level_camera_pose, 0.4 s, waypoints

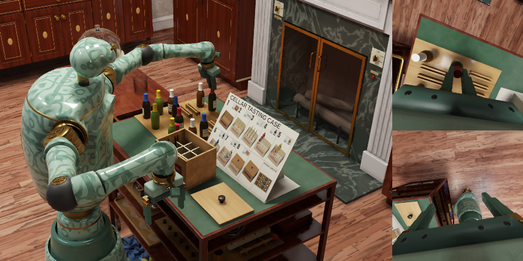R -94 1032 1242, 0 100 0, -78 0 -62, 110. L 79 1129 2296, 18 97 16, 63 1 -77, 18. Base. Camera 2072, 0 51 86, 100 0 0
R477758560500600500422500438110 L520782824518597516563501423018 B500500500

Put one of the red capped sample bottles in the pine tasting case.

R476758560 L519758821518597515563501422000
